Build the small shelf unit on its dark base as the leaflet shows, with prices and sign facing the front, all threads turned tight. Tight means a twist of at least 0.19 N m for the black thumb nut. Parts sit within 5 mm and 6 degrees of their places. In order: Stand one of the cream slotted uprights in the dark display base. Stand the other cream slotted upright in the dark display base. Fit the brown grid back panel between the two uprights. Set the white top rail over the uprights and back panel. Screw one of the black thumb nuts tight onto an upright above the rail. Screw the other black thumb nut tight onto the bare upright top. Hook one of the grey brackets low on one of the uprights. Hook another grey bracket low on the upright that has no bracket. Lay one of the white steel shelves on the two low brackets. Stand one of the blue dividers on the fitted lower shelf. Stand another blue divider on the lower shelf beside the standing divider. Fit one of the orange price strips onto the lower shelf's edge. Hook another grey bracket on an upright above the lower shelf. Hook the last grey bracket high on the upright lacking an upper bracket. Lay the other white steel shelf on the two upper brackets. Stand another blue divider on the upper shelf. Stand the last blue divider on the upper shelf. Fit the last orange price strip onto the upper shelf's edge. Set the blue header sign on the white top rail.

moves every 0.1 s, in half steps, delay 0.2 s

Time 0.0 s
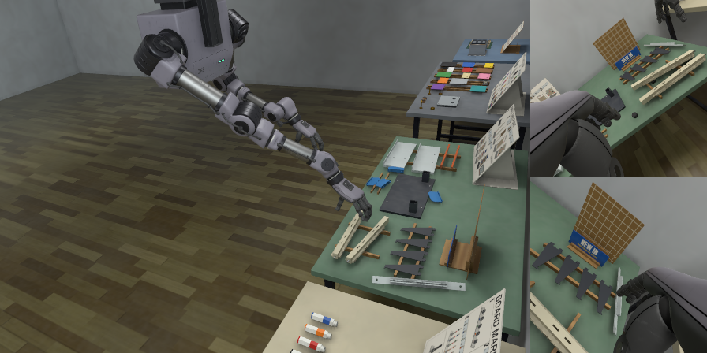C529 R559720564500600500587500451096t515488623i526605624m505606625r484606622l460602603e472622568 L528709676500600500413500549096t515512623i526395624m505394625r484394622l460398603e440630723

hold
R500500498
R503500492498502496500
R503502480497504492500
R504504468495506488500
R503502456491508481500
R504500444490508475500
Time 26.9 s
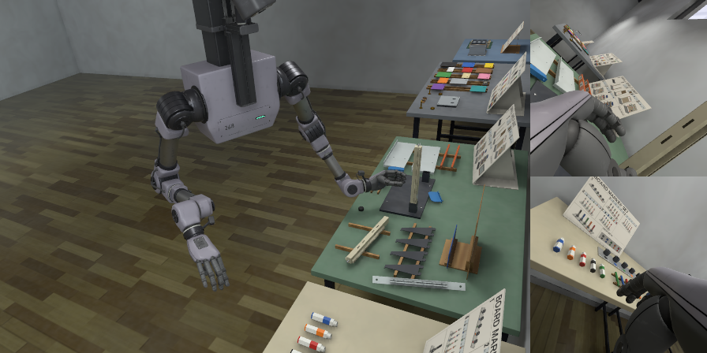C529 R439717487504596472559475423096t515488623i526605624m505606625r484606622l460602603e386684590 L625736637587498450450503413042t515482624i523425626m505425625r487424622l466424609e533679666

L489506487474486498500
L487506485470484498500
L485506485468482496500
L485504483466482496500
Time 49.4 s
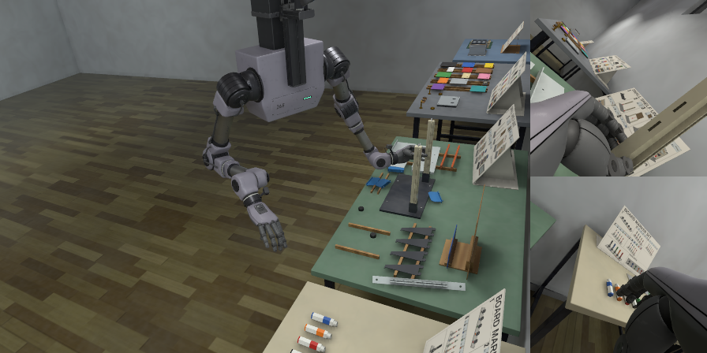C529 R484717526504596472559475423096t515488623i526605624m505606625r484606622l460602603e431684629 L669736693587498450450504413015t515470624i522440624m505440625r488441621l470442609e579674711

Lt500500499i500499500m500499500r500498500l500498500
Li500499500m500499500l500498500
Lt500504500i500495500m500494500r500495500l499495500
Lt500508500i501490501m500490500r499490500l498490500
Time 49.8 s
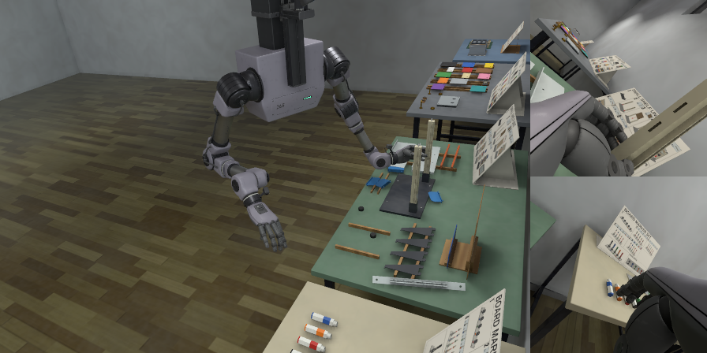C529 R484717526504596472559475423096t515488623i526605624m505606625r484606622l460602603e431684629 L669736693587498450450504413019t514472624i522438625m505439625r488439621l469441609e579674711

Lt501509500i501487501m500488500r499488500l497485500
Lm500491500r499490500
Li500496500
hold
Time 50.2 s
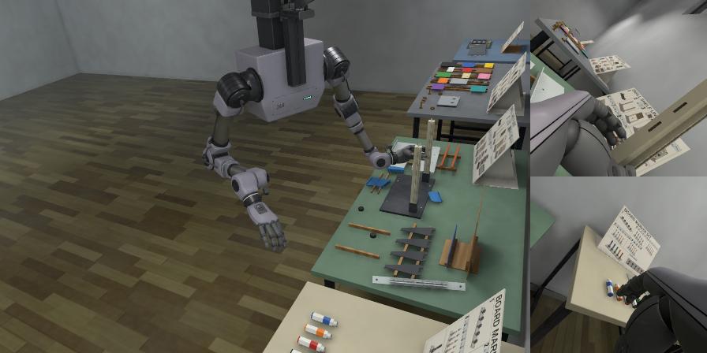C529 R484717526504596472559475423096t515488623i526605624m505606625r484606622l460602603e431684629 L669736693587498450450504413038t515480624i523427626m505428625r487428621l467428610e579674711

Ll500499500
hold
L498500502
L494500504
L487500507
L479500513
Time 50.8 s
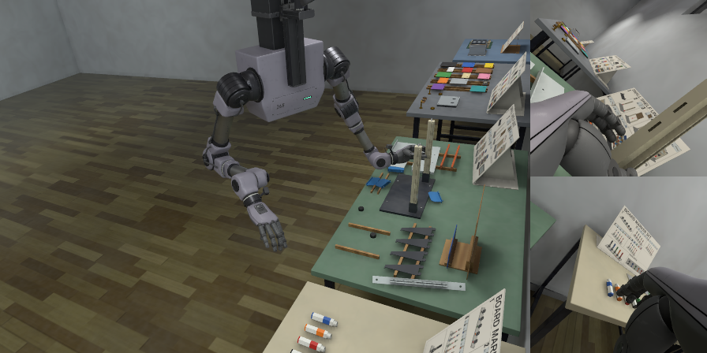C529 R484717526504596472559475423096t515488623i526605624m505606625r484606622l460602603e431684629 L669736693587498450450504413043t515482624i523425625m505425625r487424621l466424610e579674711

L473502516
L469502520
L471500518
L475500514
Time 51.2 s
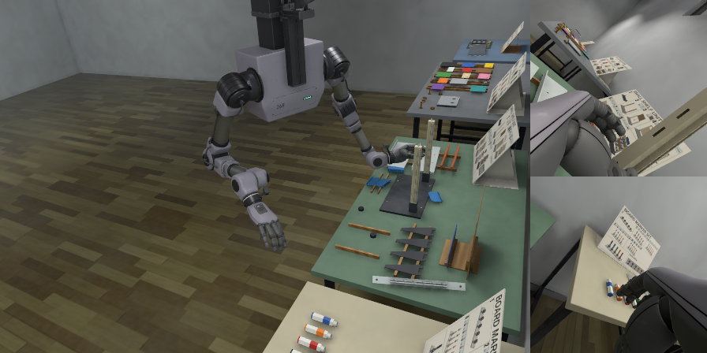C529 R484717526504596472559475423096t515488623i526605624m505606625r484606622l460602603e431684629 L665736695587499450450504413043t515482624i523425625m505425625r487424621l466424610e576673713

L483500509
L492500503
hold
hold
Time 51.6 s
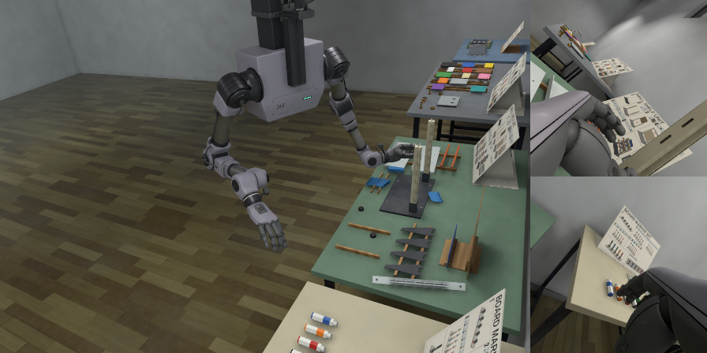C529 R484717526504596472559475423096t515488623i526605624m505606625r484606622l460602603e431684629 L660736698587499450450504413043t515482624i523425625m505425625r487424621l466424610e573672716

hold
Lt500503501i500496501m500498500r500501500
Lt500512502i501488502m500491502r501512495l501505499
Lt500521501i502478501m500480502r502532476l505523491
Lt500523499i502478499m500474500r502533456l507538470
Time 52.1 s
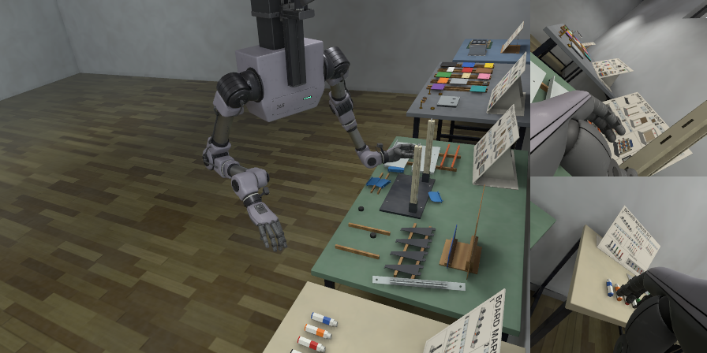C529 R484717526504596472559475423096t515488623i526605624m505606625r484606622l460602603e431684629 L660736699587498450450504413047t515484625i523422626m505423625r487425621l466424609e573672716

Lt500518497i501485497m500479498r501519458l506530457
Li501492498r500505474l502511464
Lr500499489l500501483
Lr500500494l500501494
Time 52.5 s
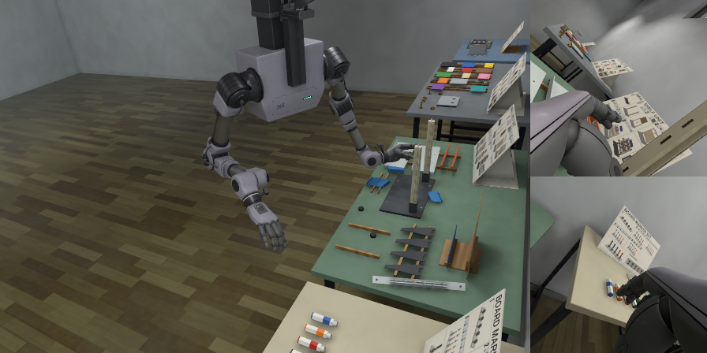C529 R484717526504596472559475423096t515488623i526605624m505606625r484606622l460602603e431684629 L660736699587498450450504413096t515510624i525399626m505396626r489460575l473464572e573672716

L500498500498500500500t500495501i500502501m500502500r500500496l500500496
L496494496494498500500t500491501i499507501m500505500
L493488489488494499500t500489501i499510501m500509500
L487480481480490499500t500489500i499509500m500510500
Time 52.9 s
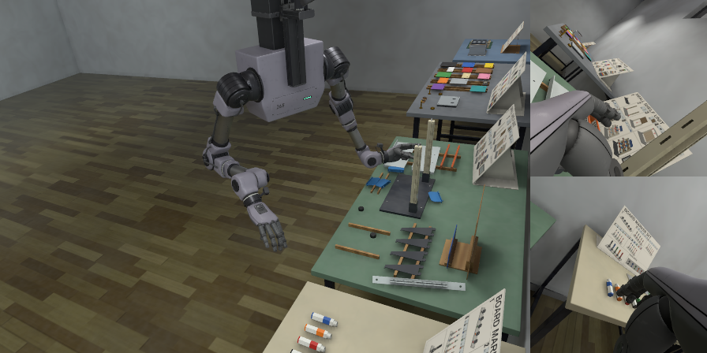C529 R484717526504596472559475423096t515488623i526605624m505606625r484606622l460602603e431684629 L660736698587498450450503413096t515509624i526396625m505395625r489460567l473463560e573672716

L486472475472488498500t500489500m500511500
L486466473468488498500t500489500i500505499m500511500
L488464473466486498500t500489500i499508499m500511500
L490462473464486497500t500489500i499510500m500511500
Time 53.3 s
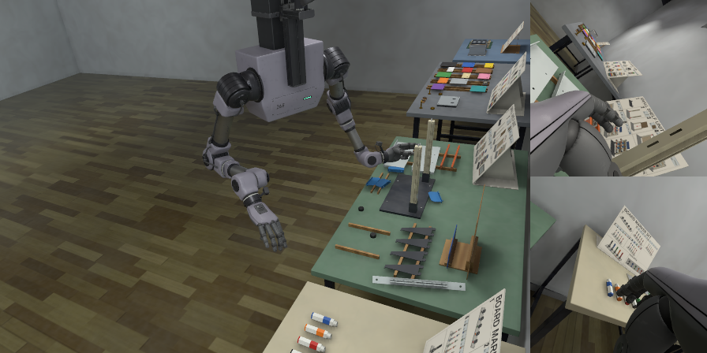C529 R484717526504596472559475423096t515488623i526605624m505606625r484606622l460602603e431684629 L657730695590490458457489411072t515495624i525408626m505408625r489460566l473462559e571671718

L492460473464486496500t500489500i499510500m500511500
L494458476466486496500t500491500i499510500m500511500
L496458476464486496500t500491500i499511500m500511500
L498458476464486496500t500493500i499511500m500507500
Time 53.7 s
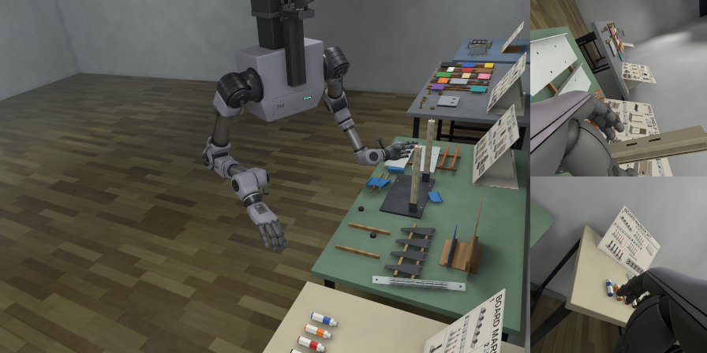C529 R484717526504596472559475423096t515488623i526605624m505606625r484606622l460602603e431684629 L655722690593479471466467412045t515481624i523420626m505422625r489460566l473462559e568670720

L500458476466486496500t500497500i500505500m500505500
L502460476464486497500t500498500i500505500m500504500
L502462478464486497500t500495499i500503499m500503499r500500499
L502464478464486496500t500499500i500502500m500501500r500499500
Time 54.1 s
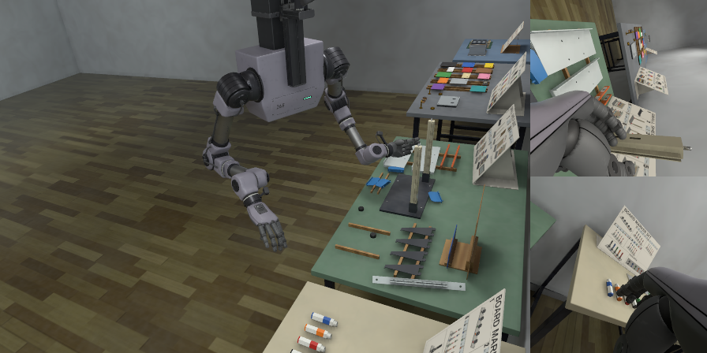C529 R484717526504596472559475423096t515488623i526605624m505606625r484606622l460602603e431684629 L655713685595472488474446420028t515474625i522431626m505432625r489460566l473462559e568669720

L504464476464486496500i500501500
L504468474466488496500
L506468474464488496500
L506472474464488497500r500501500
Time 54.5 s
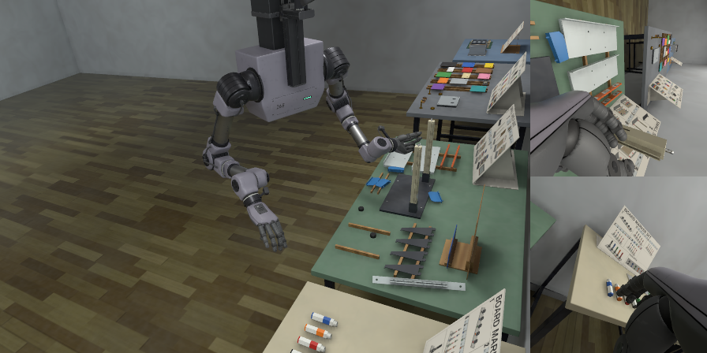C529 R484717526504596472559475423096t515488623i526605624m505606625r484606622l460602603e431684629 L655705681595469505480427435024t515472624i522433625m505433625r489459566l473462559e570669720

L506472474464486497500
L506474472466486498500
L508476470464486497500
L508478470464486497500
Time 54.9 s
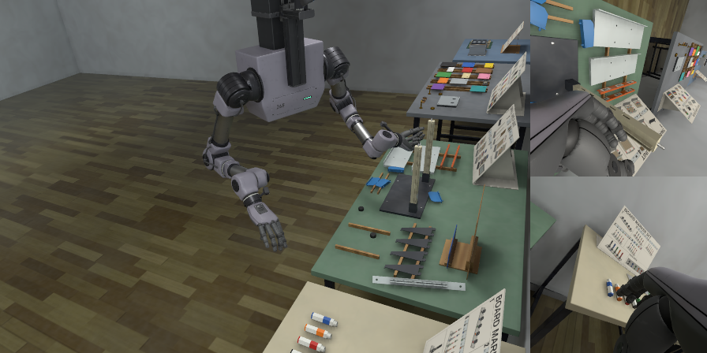C529 R484717526504596472559475423096t515488623i526605624m505606625r484606622l460602603e431684629 L656699676593471522483413454024t515473624i522434625m505433625r489460566l473462559e574670718

L508478470466486496500
L510480469466486496500
L510482469464486497500
L512484467466486498500
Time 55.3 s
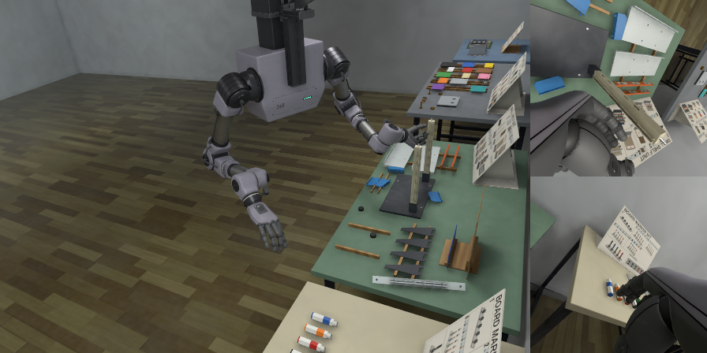C529 R484717526504596472559475423096t515488623i526605624m505606625r484606622l460602603e431684629 L658694671589477539485404477024t515473624i522434625m505433625r489460566l473462559e579672714

L512486467466486498500
L513486463466484498500
L512486465466484496500
L515488463466484496500
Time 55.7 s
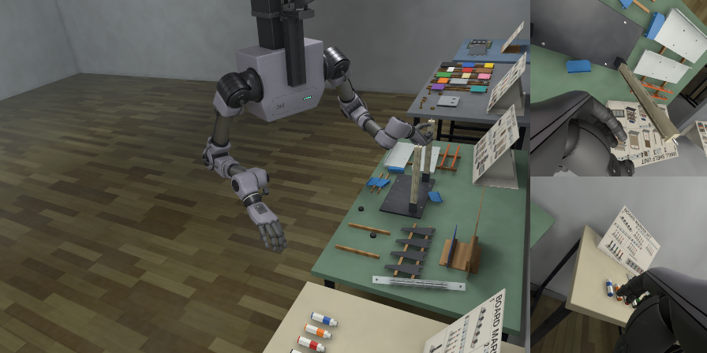C529 R484717526504596472559475423096t515488623i526605624m505606625r484606622l460602603e431684629 L660692664584487553485401500024t515473624i522434625m505433625r489460566l473462559e585674708

L515488463466484498500
L515490459466482498500
L515492459466482498500
L515494459466482498500
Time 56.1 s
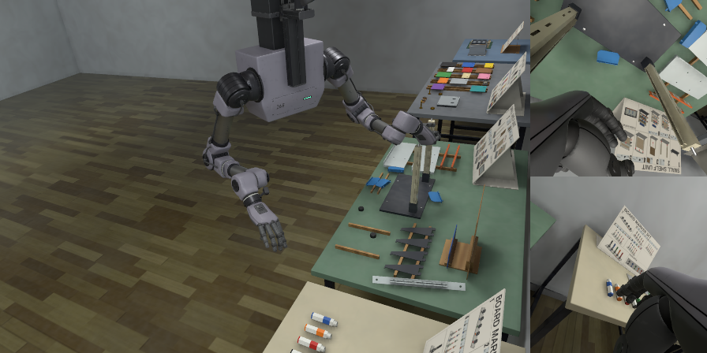C529 R484717526504596472559475423096t515488623i526605624m505606625r484606622l460602603e431684629 L663689656577500564481405523024t515473624i522434625m505433625r489460566l473462559e591677700

L517492459468482498500
L517494455468482498500
L517496453468480498500
L517498453468480500500
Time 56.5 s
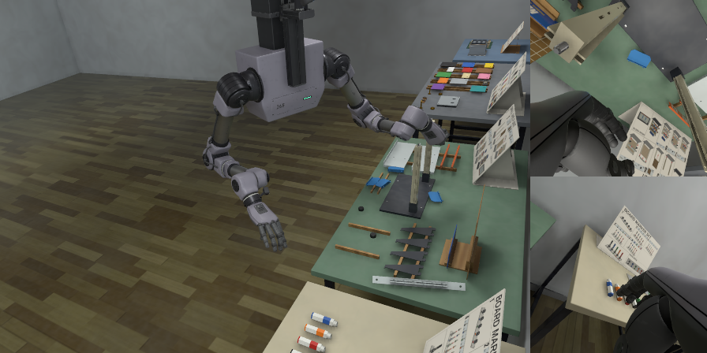C529 R484717526504596472559475423096t515488623i526605624m505606625r484606622l460602603e431684629 L666689648567516572475413542024t515473624i522434625m505433625r489460566l473462559e596679691

L517498451468480500500
L516498449468482500500
L516500445466480500500
L516500443468480502500
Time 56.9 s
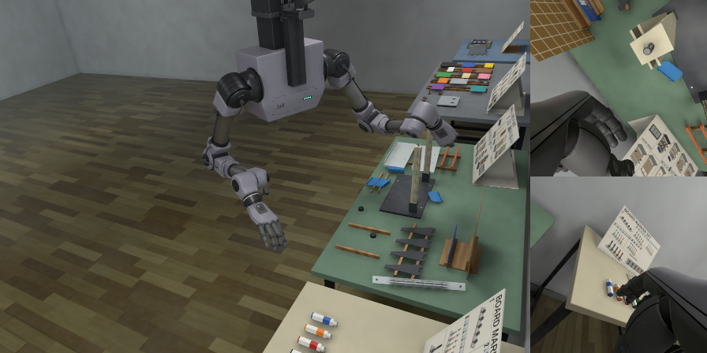C529 R484717526504596472559475423096t515488623i526605624m505606625r484606622l460602603e431684629 L669689638556533576467425557024t515473624i522434625m505433625r489460566l473462559e600681680

L514500443468480502500
L512502441468480502500
L512504437468480502500
L511506433468480502500
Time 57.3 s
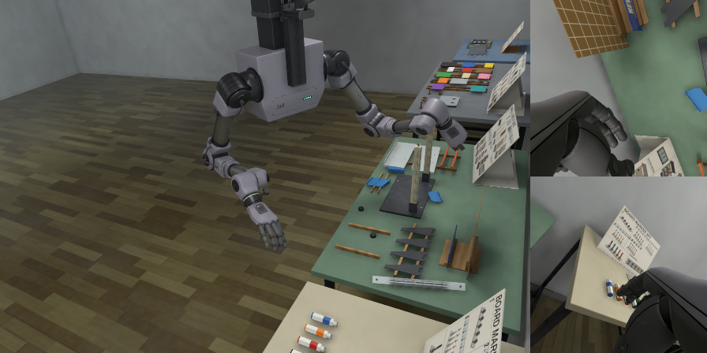C529 R484717526504596472559475423096t515488623i526605624m505606625r484606622l460602603e431684629 L672689625544552573458439568024t515473624i522434625m505433625r489460566l473462559e603681668

L509506428468480504500
L507506426468480504500
L505506426470480504500
L503510422470480504500
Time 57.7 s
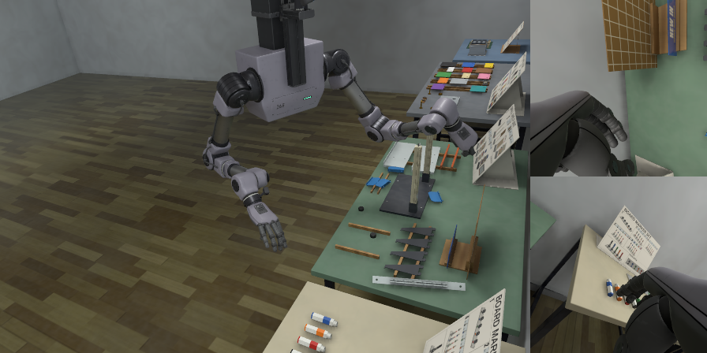C529 R484717526504596472559475423096t515488623i526605624m505606625r484606622l460602603e431684629 L673691611532569565449455573024t515473624i522434625m505433625r489460566l473462559e604681655

L502512418468480504500
L498512418468480504500
L496512418468480506500
L494516417470480506500
